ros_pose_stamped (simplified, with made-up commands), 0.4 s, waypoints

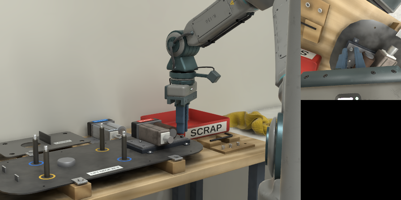R 563 -90 874, 0 1 -100, -62 78 0, 16. Camera -496 608 1192, 85 -49 -19, -49 -87 0
pose: {position: {x: 0.5635, y: -0.0902, z: 0.8742}, orientation: {x: -0.328, y: 0.945, z: 0.003, w: 0.000}}
gripper: {position: 0.0157}

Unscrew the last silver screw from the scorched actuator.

pose: {position: {x: 0.5620, y: -0.0905, z: 0.8635}, orientation: {x: -0.332, y: 0.943, z: 0.002, w: 0.000}}
gripper: {position: 0.0127}
